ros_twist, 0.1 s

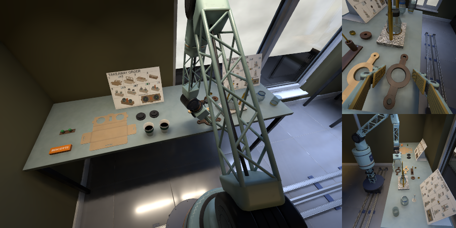R 638 -263 29, 8 -61 -79, -99 -14 0, 100. Base. Camera 56 191 847, 64 -16 -75, -24 -97 0

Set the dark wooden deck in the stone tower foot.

twist: {linear: {x: 0.003, y: 0.005, z: -0.003}, angular: {x: 0.00, y: 0.00, z: 0.00}}
gripper: {position: 0.060}
cmd_vel: {linear: {x: 0.000, y: 0.000}, angular: {z: 0.00}}
